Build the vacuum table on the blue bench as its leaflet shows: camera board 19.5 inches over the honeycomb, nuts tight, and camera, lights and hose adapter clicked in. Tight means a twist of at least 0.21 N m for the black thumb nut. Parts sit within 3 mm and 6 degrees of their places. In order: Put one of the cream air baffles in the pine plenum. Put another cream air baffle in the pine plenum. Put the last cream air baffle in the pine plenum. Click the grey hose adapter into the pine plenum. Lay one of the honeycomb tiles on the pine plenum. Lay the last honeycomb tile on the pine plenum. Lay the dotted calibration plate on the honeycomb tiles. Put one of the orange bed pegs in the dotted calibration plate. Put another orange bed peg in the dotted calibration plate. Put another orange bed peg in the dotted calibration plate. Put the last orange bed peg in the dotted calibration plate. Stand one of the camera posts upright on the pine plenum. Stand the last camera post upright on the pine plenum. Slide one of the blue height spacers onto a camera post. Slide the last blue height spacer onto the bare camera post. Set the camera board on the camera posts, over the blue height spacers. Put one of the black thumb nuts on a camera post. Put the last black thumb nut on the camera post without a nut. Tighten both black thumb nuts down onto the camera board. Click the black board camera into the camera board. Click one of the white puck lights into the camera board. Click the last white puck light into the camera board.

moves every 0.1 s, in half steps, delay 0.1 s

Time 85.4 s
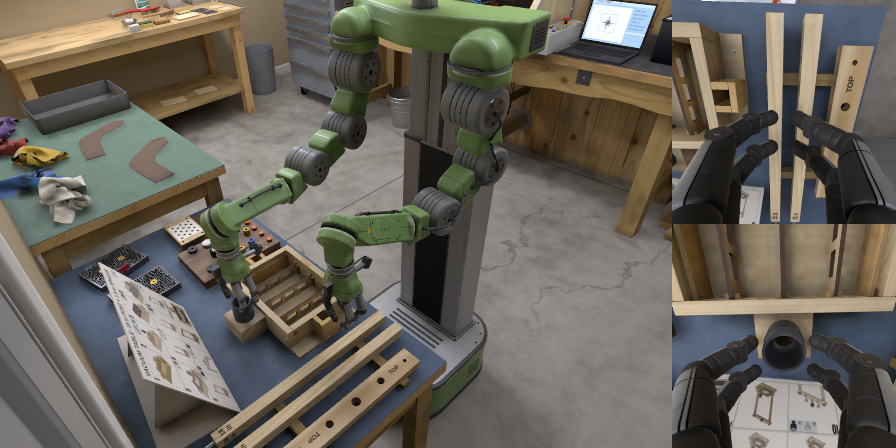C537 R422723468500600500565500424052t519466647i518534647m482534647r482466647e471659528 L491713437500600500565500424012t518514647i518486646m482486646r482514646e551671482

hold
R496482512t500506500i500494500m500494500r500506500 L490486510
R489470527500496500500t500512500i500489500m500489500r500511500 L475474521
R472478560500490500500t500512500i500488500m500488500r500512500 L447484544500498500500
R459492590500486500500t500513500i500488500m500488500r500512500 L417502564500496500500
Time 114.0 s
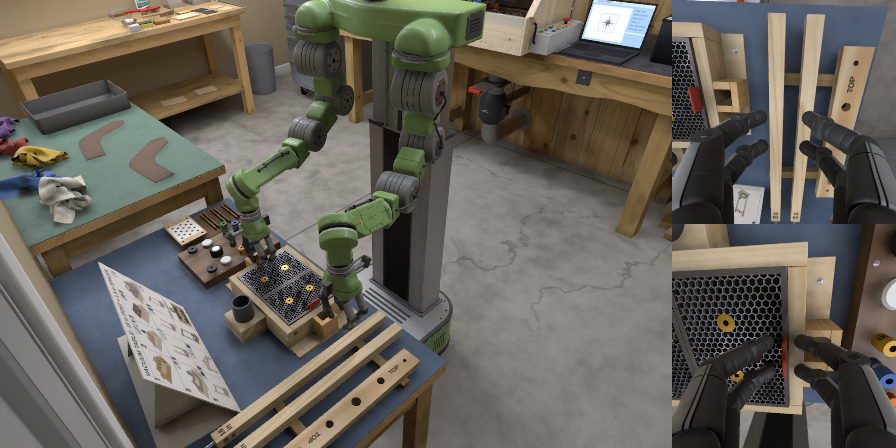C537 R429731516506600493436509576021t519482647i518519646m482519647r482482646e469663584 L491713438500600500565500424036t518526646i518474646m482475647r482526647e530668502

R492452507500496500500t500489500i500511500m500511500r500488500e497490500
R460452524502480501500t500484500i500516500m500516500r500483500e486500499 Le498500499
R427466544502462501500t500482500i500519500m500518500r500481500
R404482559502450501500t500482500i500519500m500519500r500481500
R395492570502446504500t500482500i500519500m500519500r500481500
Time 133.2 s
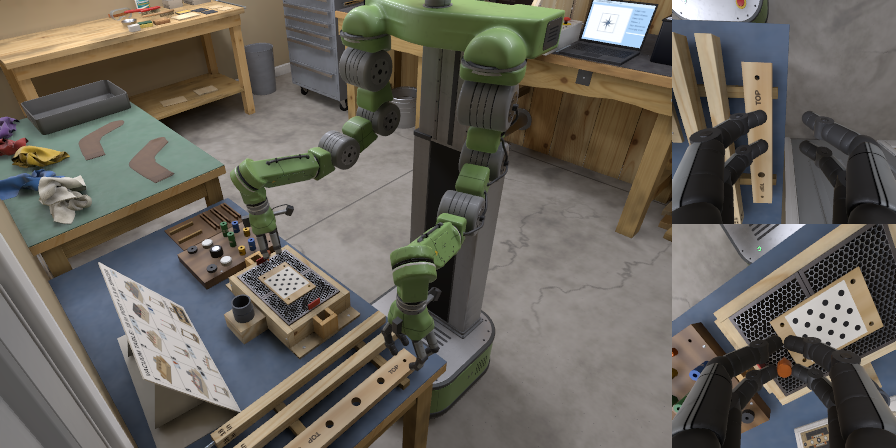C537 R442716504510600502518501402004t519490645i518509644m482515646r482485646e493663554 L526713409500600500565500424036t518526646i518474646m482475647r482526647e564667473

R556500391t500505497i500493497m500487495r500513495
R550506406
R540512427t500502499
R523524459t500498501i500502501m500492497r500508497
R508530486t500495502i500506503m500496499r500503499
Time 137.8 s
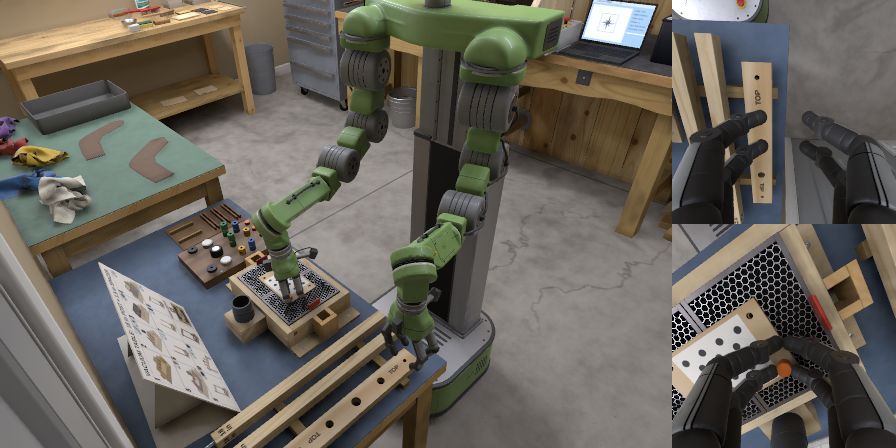C537 R457729475511599500518498402000t519491644i518507643m482514646r482485646e493666539 L526713409500600500565500424036t518526646i518474646m482475647r482526647e564667473

Ri500514503m500508501r500492501
Rm500507501r500493501
Rm500503500r500495500
Rr500496500
hold
hold
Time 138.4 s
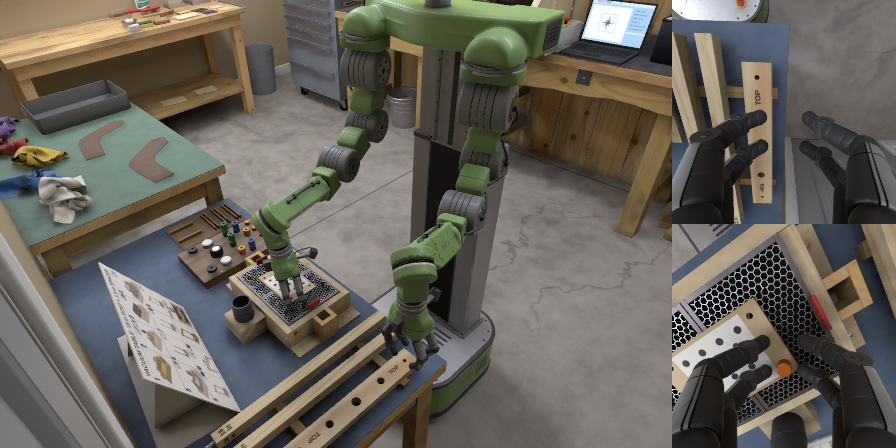C537 R457729475511599500518498402028t519478647i518522647m482522647r482477646e493666539 L526713409500600500565500424036t518526646i518474646m482475647r482526647e564667473

R499478504
R494462513
R479472545r500501500
R463490578r500502500
R451498599
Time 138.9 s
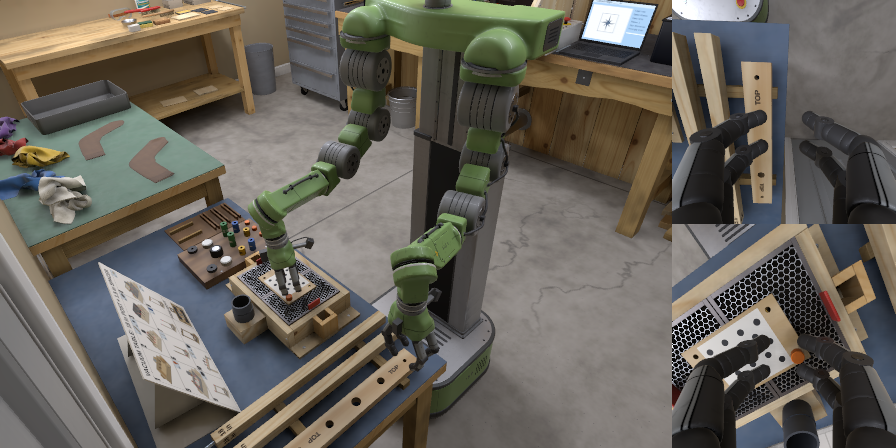C537 R455724479511599500518498402028t519478647i518522647m482522647r482476646e493664542 L526713409500600500565500424036t518526646i518474646m482475647r482526647e564667473

R446498608
R444500609503500500500
R442500607
R439500605
R437500604
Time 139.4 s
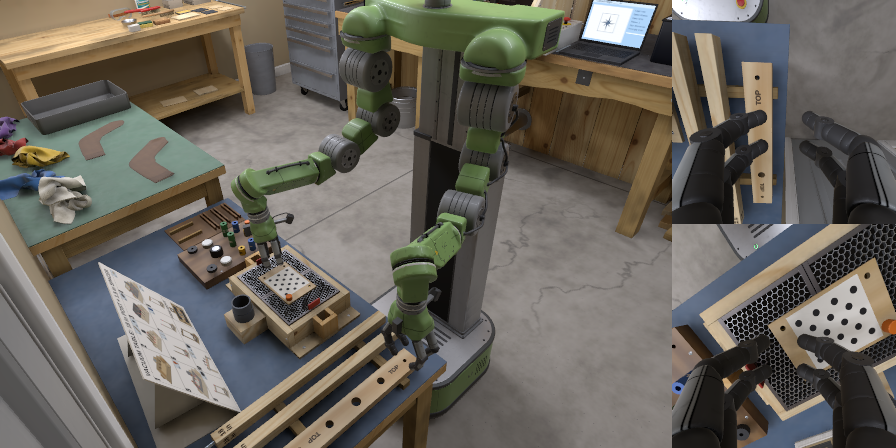C537 R438724510511599500518498402028t519478647i518522647m482522647r482478646e493666556 L526713409500600500565500424036t518526646i518474646m482475647r482526647e564667473

R440500606
R445500610
R457500614
R470500617503500503500
R493500617
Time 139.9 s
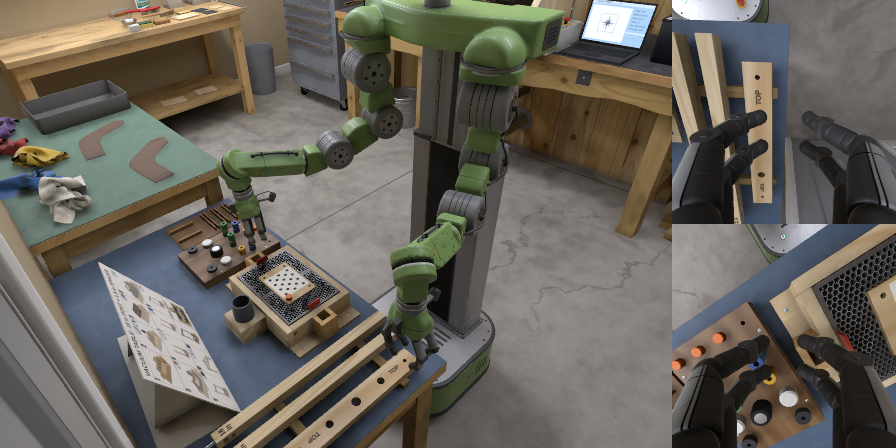C537 R424724540511599500518498402028t519478647i518522647m482522647r482478646e490667564 L526713409500600500565500424036t518526646i518474646m482475647r482526647e564667473

R512502612
R517516591
R514534562
R508540532
R502534510
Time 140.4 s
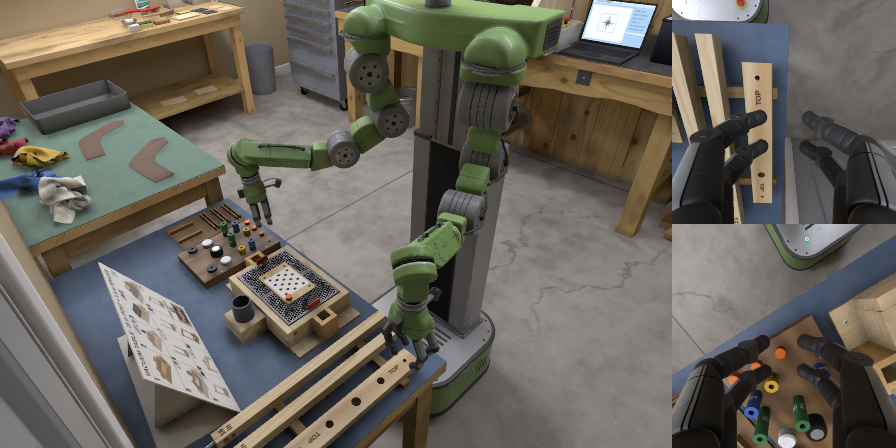C537 R426729564511599501518499402028t519478647i518522647m482522647r482478646e496671571 L526713409500600500565500424036t518526646i518474646m482475647r482526647e564667473

R502520501
hold
R502498501
hold
R502502501
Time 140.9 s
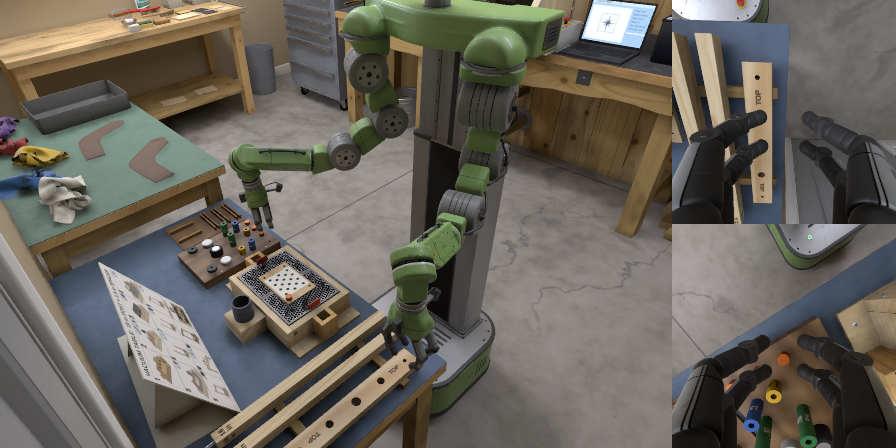C537 R426733564510599502518500402028t519478647i518522647m482522647r482478646e496673572 L526713409500600500565500424036t518526646i518474646m482475647r482526647e564667473

R499518502
R496536502
R499538502
R502532501
R502518501
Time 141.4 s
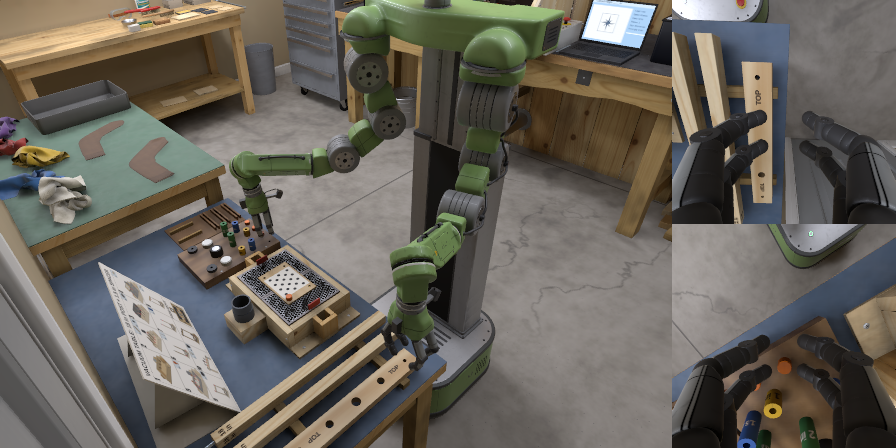C537 R426740564511599502518500402028t519478647i518522647m482522647r482478646e496675572 L525713409500600500565500424036t518526646i518474646m482475647r482526647e564667473

hold
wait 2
Rt500503500i500497500m500498500r500502500
Rt500505500i500495500m500496500r500504500
Rt500505500
Rt500505500i500495500m500496500r500504500
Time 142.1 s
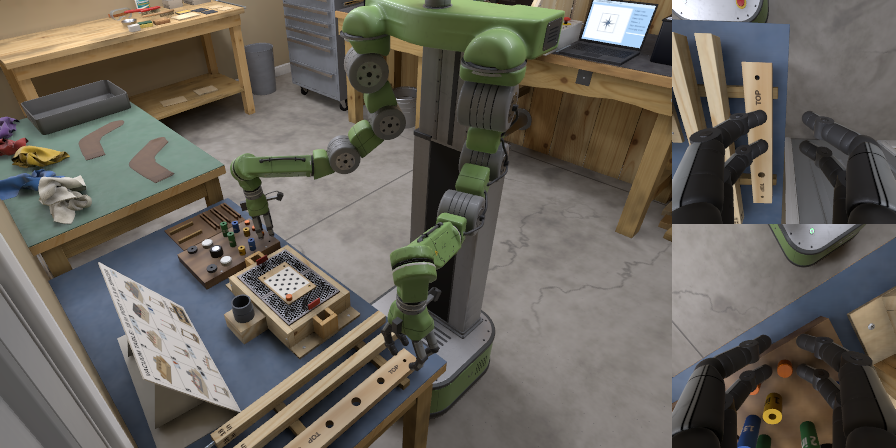C537 R426741564510599502518500402026t519479647i518521647m482522646r482478646e496676572 L526713409500600500565500424036t518526646i518474646m482475647r482526647e564667473

Rt500505500i500495500m500496500r500504500
Rm500496500r500504500
Rt500502500i500497500m500496500r500504500
Rm500499500r500501500
R502498501t500504498i500494497m500494498r500505498
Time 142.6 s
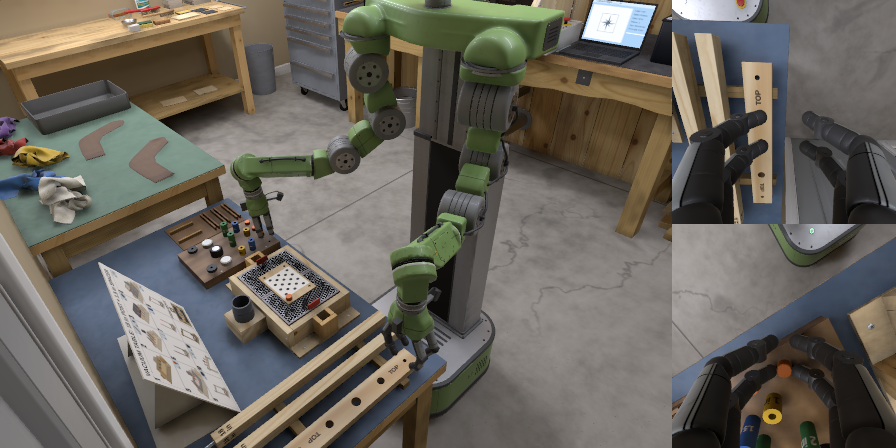C537 R426741564510599502518500402011t519487647i518514647m482516646r482484646e496676572 L526713409500600500565500424036t518526646i518474646m482475647r482526647e564667473

R502482501t500508497i500489496m500490496r500510496
R502458501t500509496i500488495m500487495r500512495
R502434501t500506498
R503420497t500494502i500507503m500498501r500502501
R497412475
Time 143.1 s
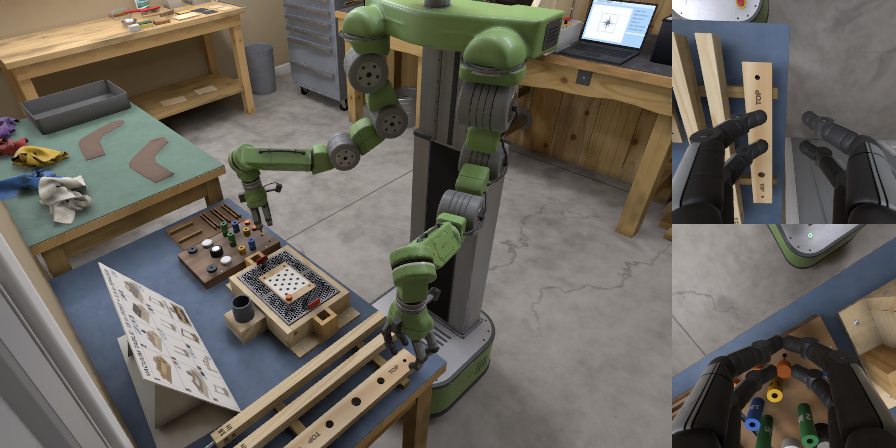C537 R426733564510599502518500402000t519493644i518506644m482514646r482485645e496673572 L525713409500600500565500424036t518526646i518474646m482475647r482526647e564667473

R494414447m500498501r500503501
R492442414m500497500
R494476390m500496500r500505500
R506494381m500495499r500505499
R521498381
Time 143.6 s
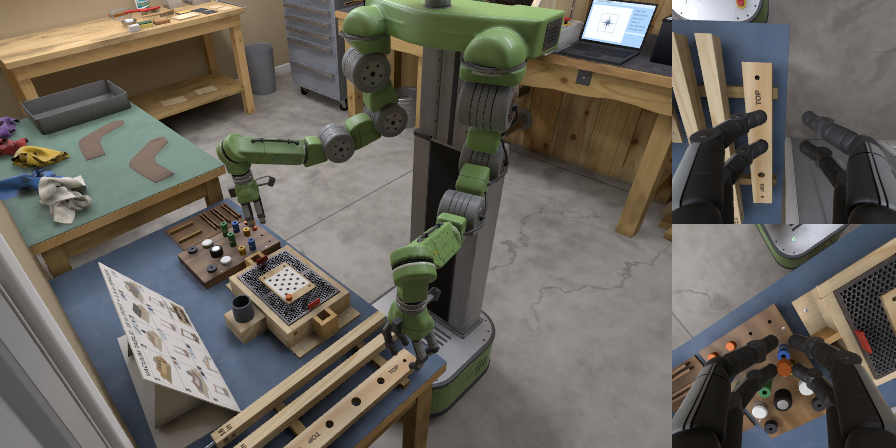C537 R424716547510599502518500402010t519487646i518513647m482516648r482485648e491664567 L526713409500600500565500424036t518526646i518474646m482475647r482526647e564667473

R537498384r500505498
R546498385m500494497r500506498
R543498386
R533500388m500493497
R526506403r500506497
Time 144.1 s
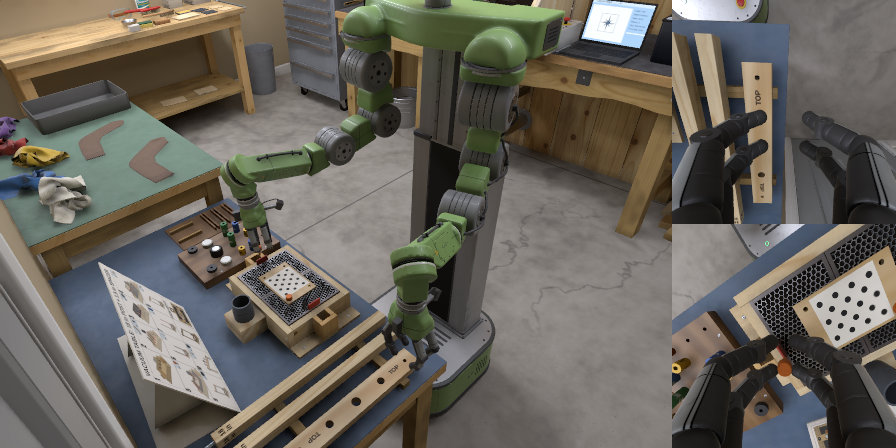C537 R434716512510599503518501402010t519487646i518513647m482515647r482485648e490660557 L526713409500600500565500424036t518526646i518474646m482475647r482526647e564667473

R519516425m500493497r500507497
R510526459m500492497
R504528485r500507497
R503520500m500492497
Rr500508497
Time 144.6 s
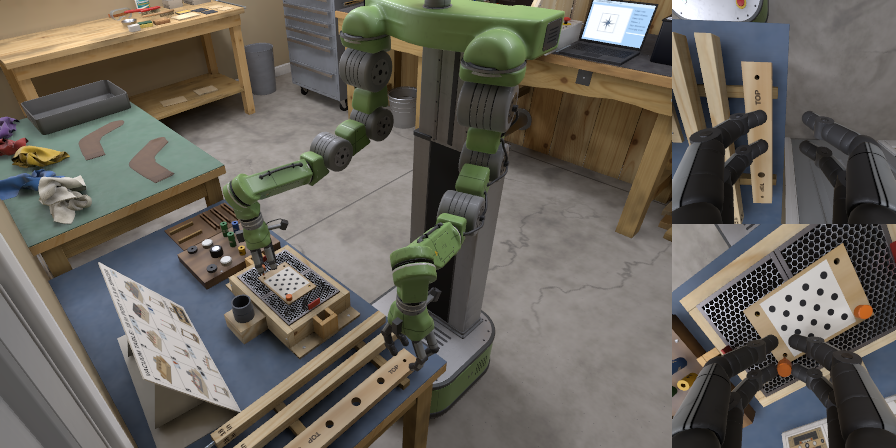C537 R437722498511599502518500402010t519487646i518513647m482515647r482485647e488661549 L526713409500600500565500424036t518526646i518474646m482475647r482526647e564667473

Rm500491497r500508497
hold
Rr500509497
R500500500m500490496
R500502500r500510496
R500504500
R502504501
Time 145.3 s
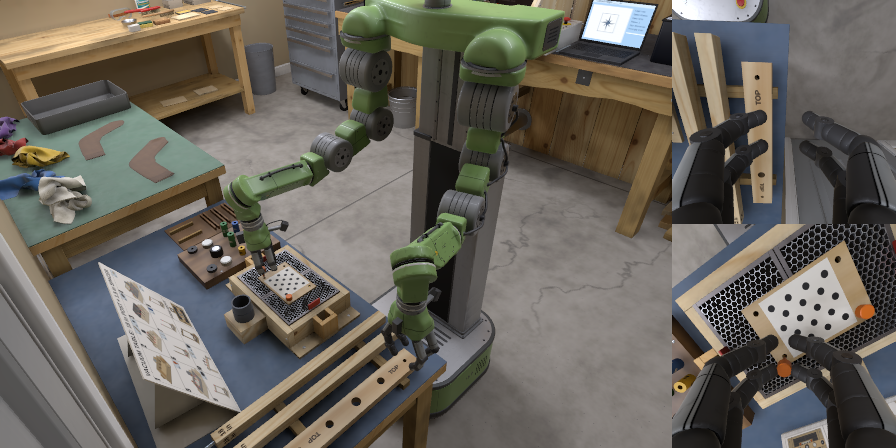C537 R437722498510599502518500402010t519487646i518513647m482514647r482485647e488661549 L526713409500600500565500424036t518526646i518474646m482475647r482526647e564667473

R502502501m500489496
R502502501r500511496
R502502501
R500504503
R500504503m500488496
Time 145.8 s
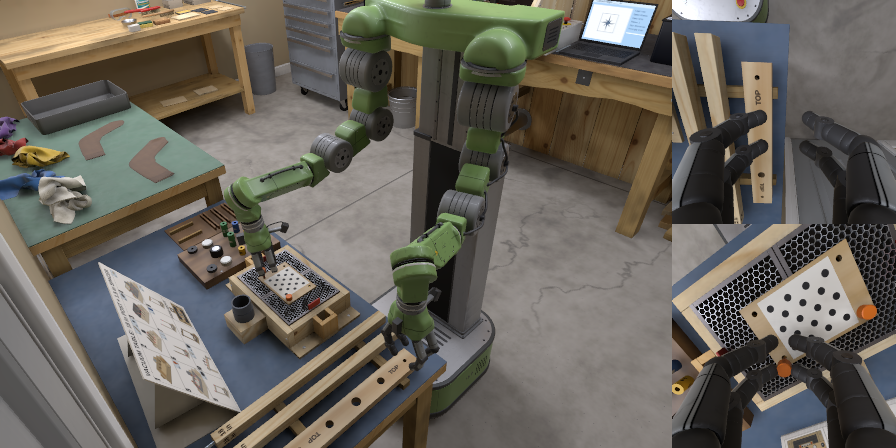C537 R437723498511599502518500402010t519487646i518513647m482514647r482485647e488662549 L526713409500600500565500424036t518526646i518474646m482475647r482526647e564667473

R502504501r500512495
hold
hold
Rm500487496
Rr500513495
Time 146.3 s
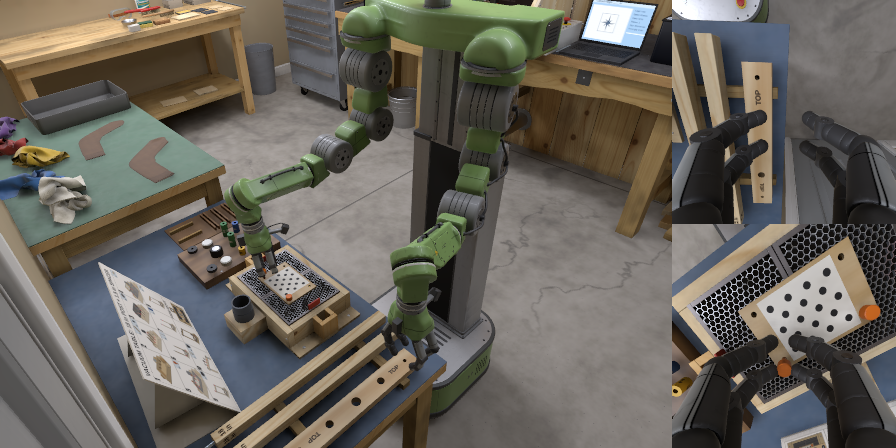C537 R437724498510599502518500402010t519487646i518513647m482515647r482486647e488662549 L526713409500600500565500424036t518526646i518474646m482475647r482526647e564667473

R500500503
Rm500486495
hold
R502502501m500486494
R502504501r500514495
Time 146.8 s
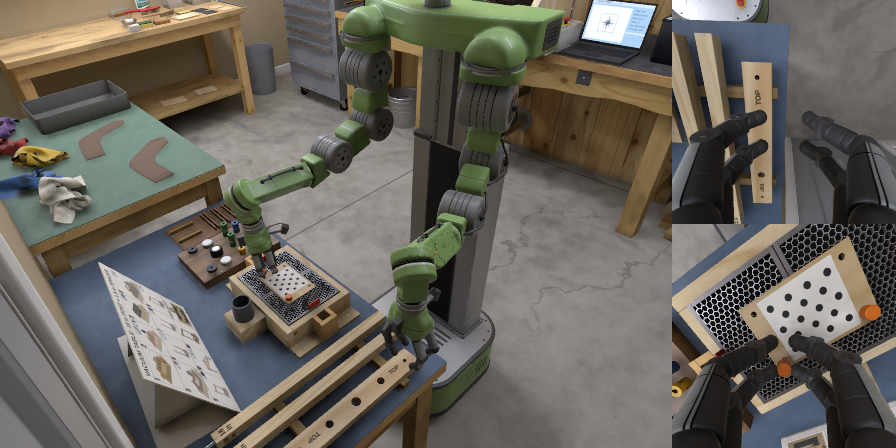C537 R437725498510599502518500402010t519487646i518513647m482514647r482486647e488662549 L526713409500600500565500424036t518526646i518474646m482475647r482526647e564667473

hold
R502504501m500486494
R502510501
R500514503m500485494r500515495
R500514503
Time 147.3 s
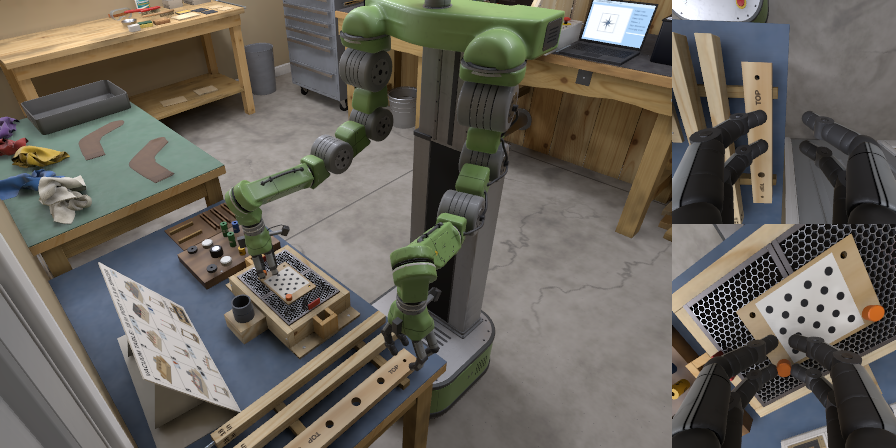C537 R437726498511599502518500402010t519487646i518513647m482514647r482485647e488663549 L526713409500600500565500424036t518526646i518474646m482475647r482526647e564667473

R502512501r500516494
Rm500485493
R502502501
hold
hold
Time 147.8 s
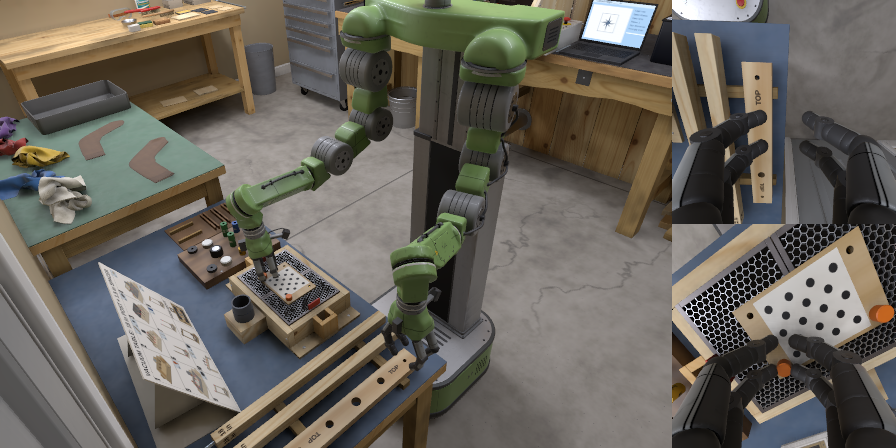C537 R437729498510599502518500402010t519487646i518513647m482514647r482486647e488664549 L526713409500600500565500424036t518526646i518474646m482475647r482526647e564667473

Rt500494500i500506500m500491494r500510494
Rt500491500i500509500m500495495r500506495
Rm500497495r500504495
Rm500498496r500503496
Rm500499498r500502498
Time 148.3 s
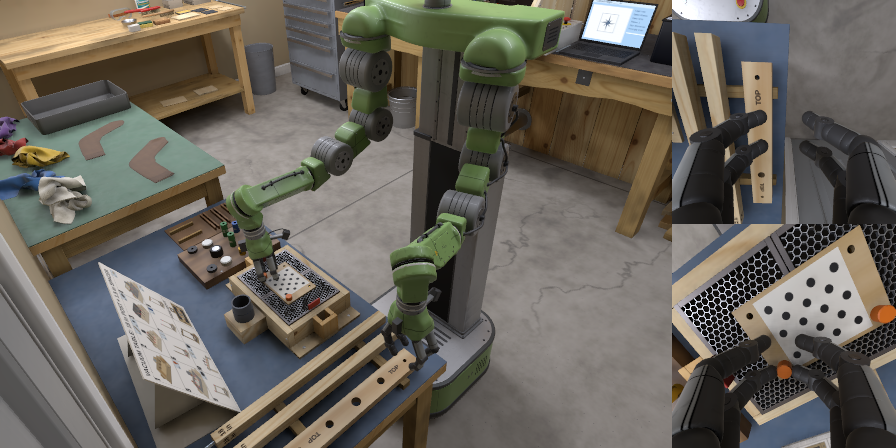C537 R437729498510599502518500402026t519479646i518520647m482515644r482485644e488664549 L526713409500600500565500424036t518526646i518474646m482475647r482526647e564667473

Rm500499499r500501499
Rm500500501r500499500
Rm500501501r500498501
Rm500502502r500497502
Rm500503502r500496502
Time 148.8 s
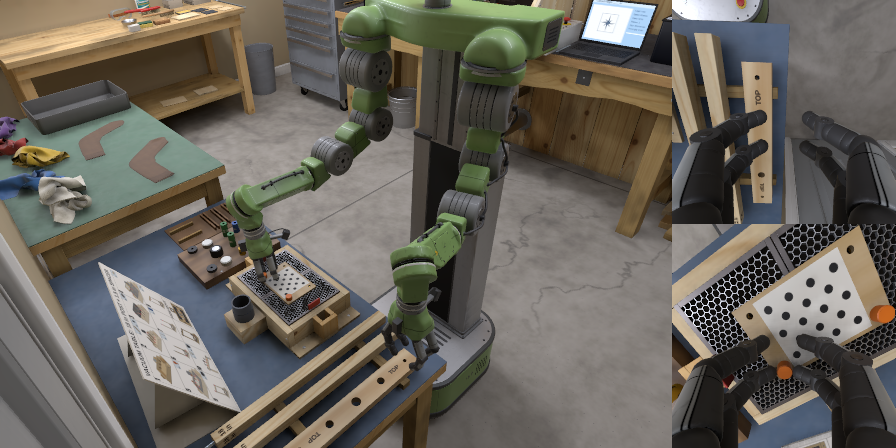C537 R437729498510599502518500402028t519478646i518522647m482517644r482484644e488664549 L526713409500600500565500424036t518526646i518474646m482475647r482526647e564667473

Rm500504502r500495502
R499486504m500504501
R497466510500496500500m500503501
R488466537500486500500
R474482577500474500500
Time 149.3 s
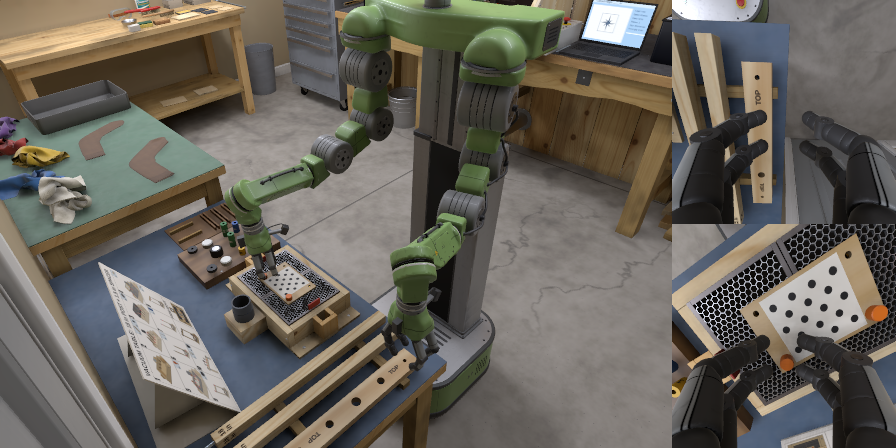C537 R436725499510599502521500402028t519478646i518522647m482522646r482479646e488663549 L526713409500600500565500424036t518526646i518474646m482475647r482526647e564667473

R464496609500462500500
R458500623500456500500
R455500626502456501500
R455500626502456501500
R458500625503456500500
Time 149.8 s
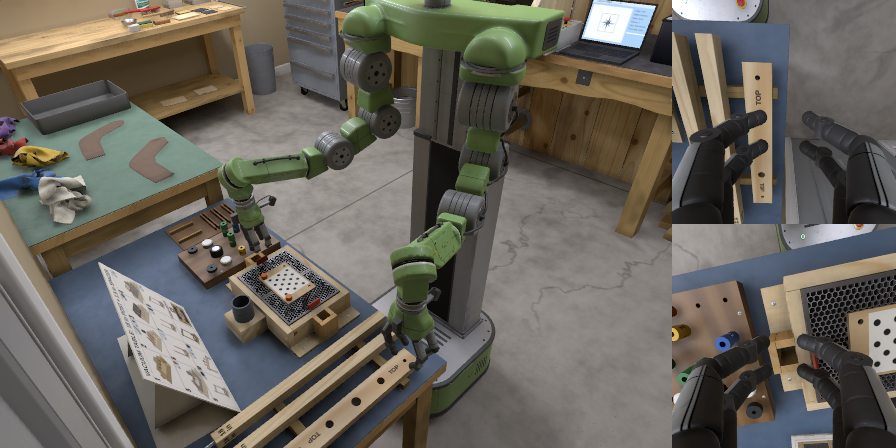C537 R426724530509600504555499416028t519478646i518522647m482522647r482478646e489666560 L526713409500600500565500424036t518526646i518474646m482475647r482526647e564667473

R458500625503456500500
R466500629502456501500
R476500632502456501500
R489508619503460503500
R498522598503468503500
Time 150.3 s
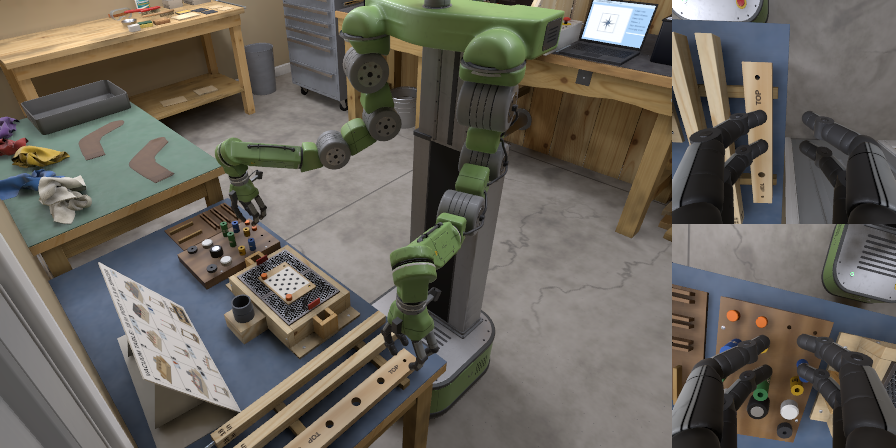C537 R416724565506600507584499445028t519478646i518522647m482522647r482478646e488670569 L526713409500600500565500424036t518526646i518474646m482475647r482526647e564667473

R501534565502478501500
R500538528
R501530506e500522500 Le498498499
R500514500
hold
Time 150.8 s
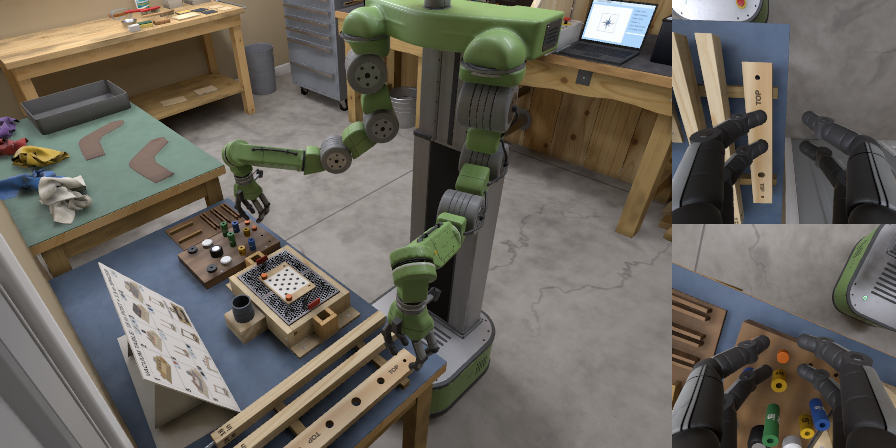C537 R416733576505600509590499457028t519478646i518522647m482522647r482478646e490676573 L525713409500600500566500424036t518526646i518474646m482475647r482526647e564667473

hold
hold
R502520501e500494500
R499538502
R499540502
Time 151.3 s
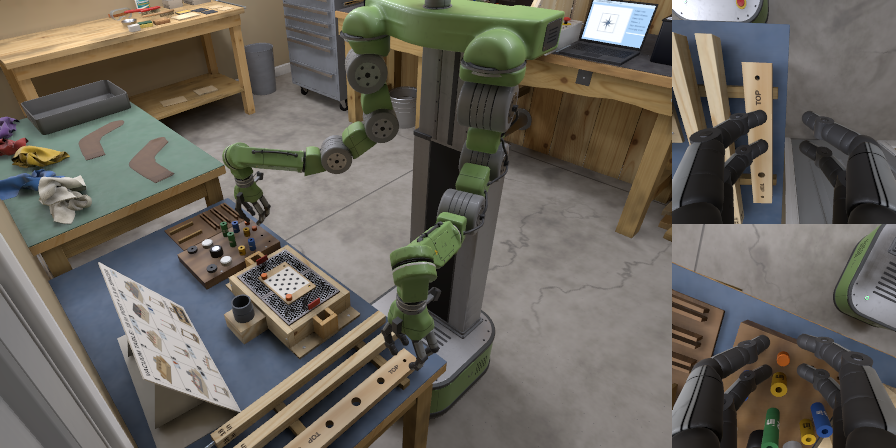C537 R416736576505599509590499457028t519478646i518522647m482522647r482478646e490676573 L526712409500600500565500424036t518526646i518474646m482475647r482526647e564667473

R500532503
R503518503
hold
hold
Rt500504500i500495500m500496500r500504500
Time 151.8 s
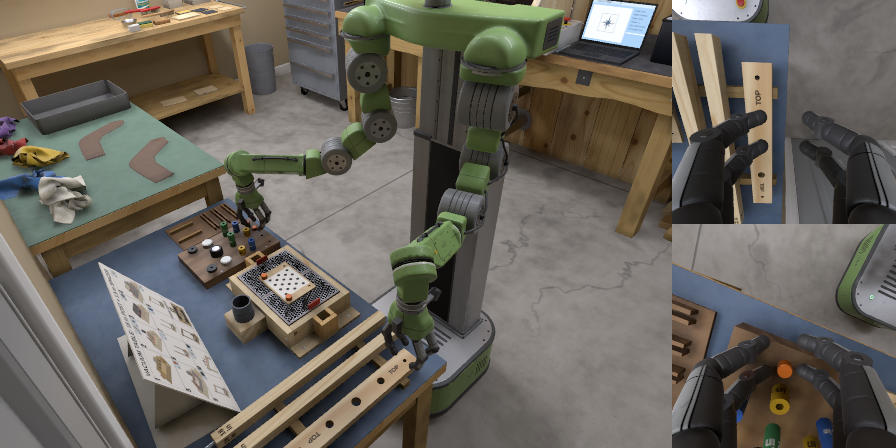C537 R416741576504600509590500457028t519478646i518522647m482522646r482478646e490678573 L526713409500600500565500424036t518526646i518474646m482475647r482526647e564666474

hold
Rt500504500i500495500
Rt500504500i500495500m500496500r500504500
Rt500504500i500496500m500496500r500504500
Rt500504501
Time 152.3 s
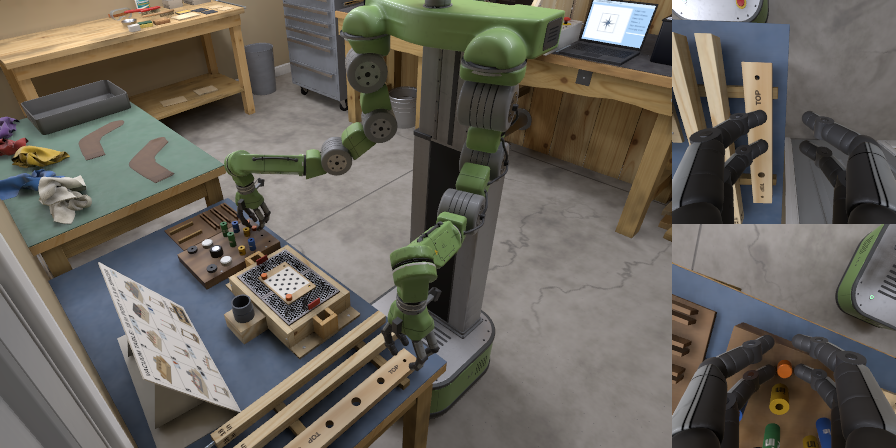C537 R416741576504600509590500457016t519484646i518516647m482519646r482483646e490678573 L526713409500600500565500424036t518526646i518474646m482475647r482526647e564666473

Ri500498500m500496501r500504501
Rm500496500
Rt500502499i500496499m500497499r500503499
Rt500500499i500499500m500496500r500502500
R503492500m500495499r500502499
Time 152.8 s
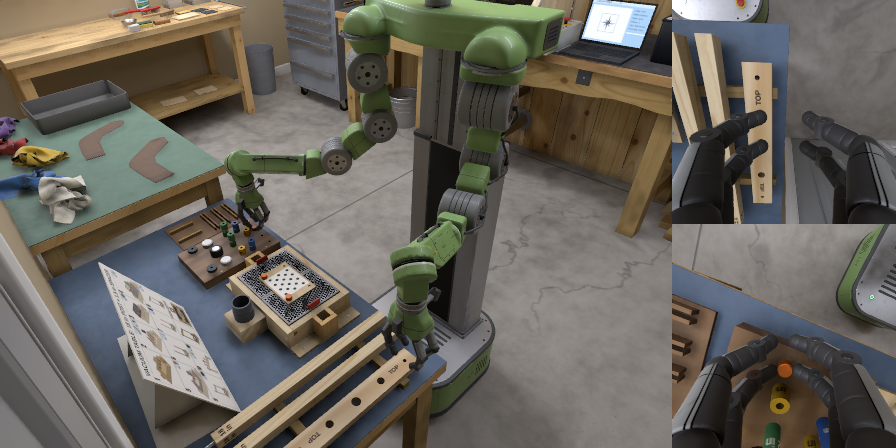C537 R416741576504600509590500457009t519487647i518512646m482517647r482485647e490678573 L526713409500600500565500424036t518526646i518474646m482475647r482526647e564666473

R503472500i500501500m500495500r500503500
R502446501i500501500m500495499
R502424501m500495499r500504499
R502412488500504500500m500494498
R502408463501510498500r500505498
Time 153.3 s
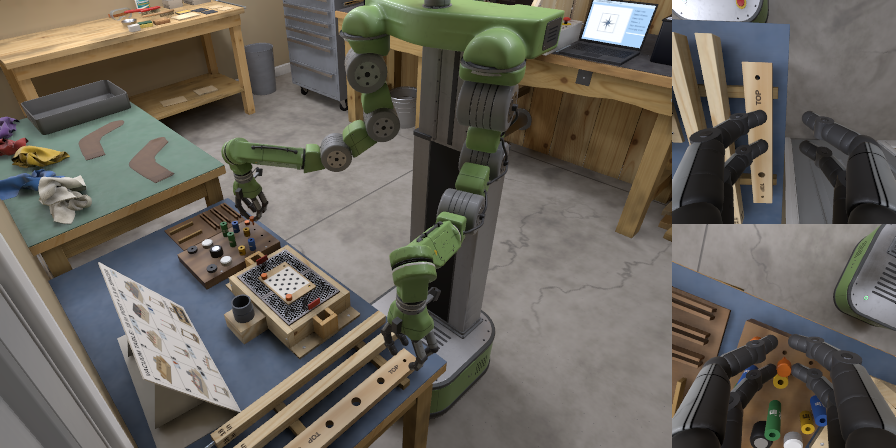C537 R416728576504600509590500456010t519487646i518513646m482515647r482484648e490675573 L526713409500600500565500424036t518526646i518474646m482475647r482526647e564666473

R504428431501518498500m500494498r500506498
R506464400500526497500m500494498
R516490382498530499500m500493498r500507498
R528496379498532499500
R540498383498532499500r500508497e507488469 Le500498500
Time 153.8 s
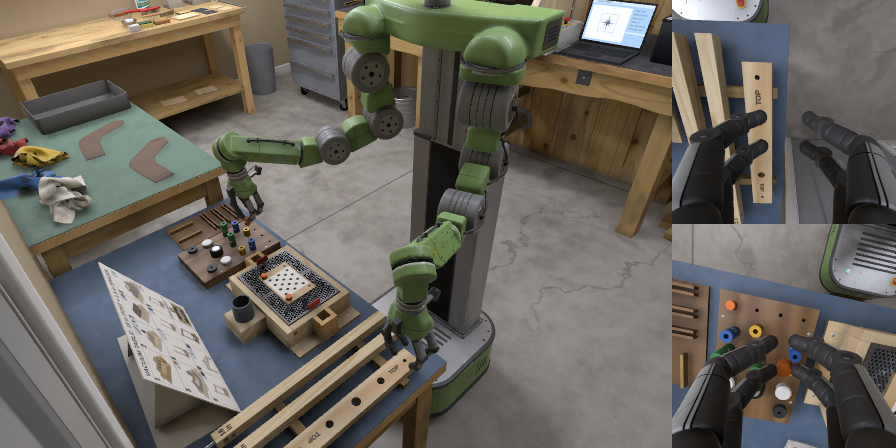C537 R418716552506599509579501438010t519487646i518513646m482515647r482485647e488665567 L525713409500600500565500424036t518526646i518474646m482475647r482526647e564666473

R549498385498530499500
R556498389498528499500m500492497
R562500391497528500500r500509497
R567500395497528500500
R573498400498530499500
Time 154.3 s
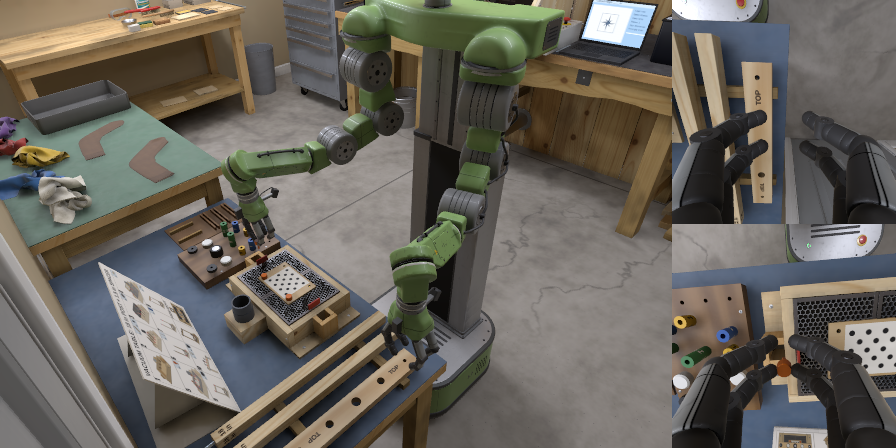C537 R433716521508599507559501419010t519487646i518513646m482515647r482485647e492661559 L526713409500600500565500424036t518526646i518474646m482475647r482526647e564666474

R580498403498530499500m500491496
R587500408497530497500r500510496
R594500419497530497500
R599498428498530499500m500490496r500511496
R596504441498530499500
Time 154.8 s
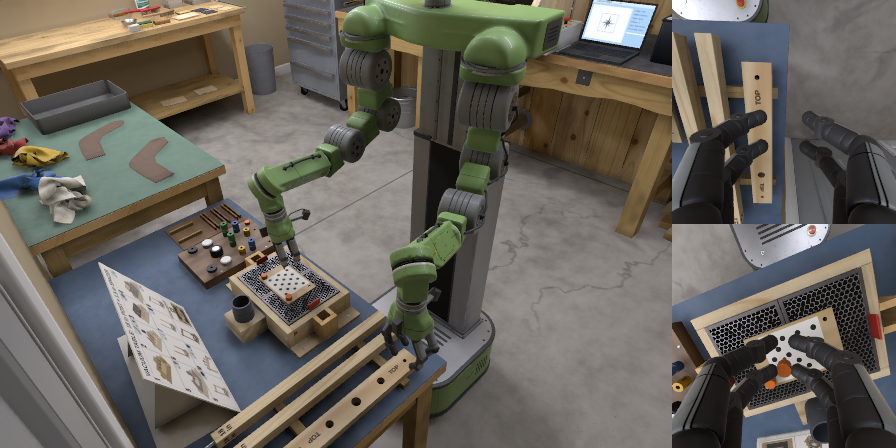C537 R456716496509599504534501406010t519487646i518513646m482515647r482485647e498657554 L526713409500600500565500424036t518526646i518474646m482475647r482526647e564666474

R582512455498526499500
R557522471498516499500r500511496
R526530487498508499500m500489496
R506526499r500512496
R502512501m500488496
